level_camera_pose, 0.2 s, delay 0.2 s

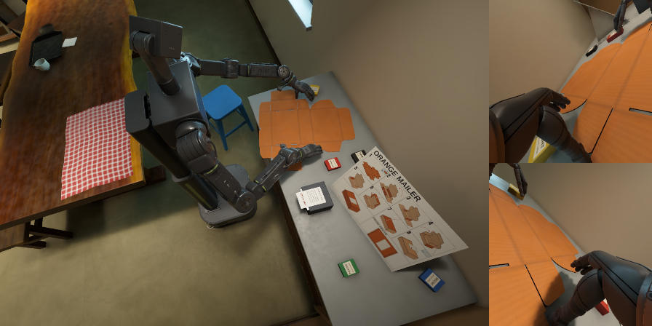R 189 1094 557, 27 95 14, 85 -30 43, 81, tips 12 -6 104, 18 89 104, 3 90 105, -11 90 102, -24 88 86. L 196 1095 914, 26 95 -14, -83 30 46, 81, tips 9 7 104, 18 -89 104, 3 -90 105, -11 -90 102, -24 -88 86. Base. Camera 1119, -12 89 43, 99 14 0
R547774389527595514585470543081t500500500i500500500m500500500r500500500l500500500 L549774479526595486417530546081t500500500i500500500m500500500r500500500l500500500 B500500500

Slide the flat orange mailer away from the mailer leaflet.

R545774389528595514585469543081t506491497 L546773478527595485417531546081t509505499 B432500500
